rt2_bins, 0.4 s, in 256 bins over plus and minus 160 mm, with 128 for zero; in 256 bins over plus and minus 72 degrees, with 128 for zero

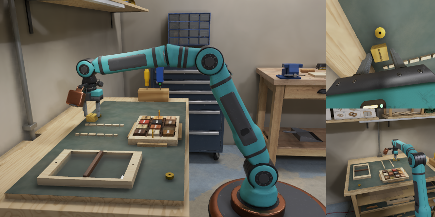R 875 -24 52, 0 0 -100, -99 11 0, 53. Base. Camera 443 1218 466, 7 -95 -29, -100 -7 -1

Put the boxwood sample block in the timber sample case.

0 128 128 138 128 128 128 166 128 128 128
